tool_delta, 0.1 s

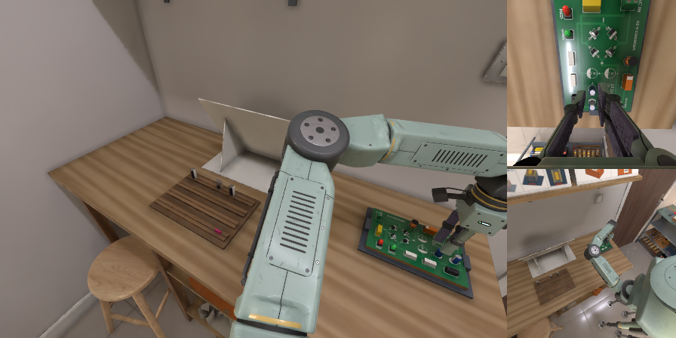R 460 463 302, 1 100 0, 50 -1 86, 20. Base. Camera 540, 0 62 78, 100 0 0

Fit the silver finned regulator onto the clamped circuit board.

R524493466500500500500 B500500500
